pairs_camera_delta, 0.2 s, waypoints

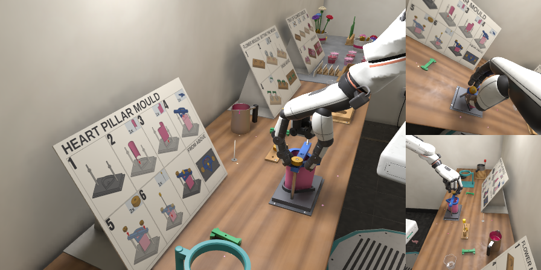R 222 56 817, 0 89 46, -80 -28 53, 30, tips 22 43 176, 34 92 178, 10 96 179, -14 57 94, -30 55 85. Base. Camera 560, 0 -89 -46

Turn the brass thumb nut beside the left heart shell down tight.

position x=+10 y=-6 z=+11 rotation rx=+0.0 ry=+0.3 rz=-0.1 grip=-1 thumb thumb_x=-1 thumb_y=-1 thumb_z=+0 index index_x=+0 index_y=-1 index_z=+0 middle middle_x=-1 middle_y=-6 middle_z=-2 ring ring_x=+0 ring_y=+0 ring_z=-1 little little_x=+0 little_y=+0 little_z=+0 | base forward=+0 left=+0 turn_left=+0.0
